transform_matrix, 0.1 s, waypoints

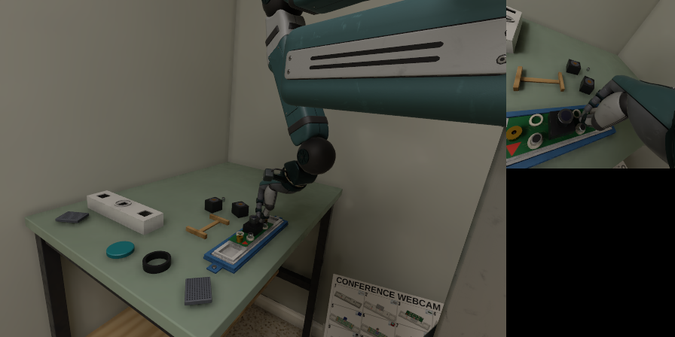R 376 16 840, 12 19 -97, 96 -29 6, 2, tips 16 33 125, 16 57 125, 7 44 65. Base. Camera -107 387 1133, 79 -55 -26, -55 -83 8
matrix: 0.267 0.957 0.117 0.376 0.939 -0.285 0.190 0.016 0.215 0.059 -0.975 0.840; gripper: 0.002; thumb: 0.016 0.033 0.125; index: 0.016 0.057 0.125; middle: 0.007 0.044 0.065
base: 0.000 0.000 0.000

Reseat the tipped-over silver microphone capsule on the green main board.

matrix: 0.269 0.956 0.119 0.377 0.939 -0.288 0.187 0.016 0.213 0.061 -0.975 0.846; gripper: 0.000; thumb: 0.016 0.040 0.123; index: 0.017 0.053 0.124
base: 0.000 0.000 0.001
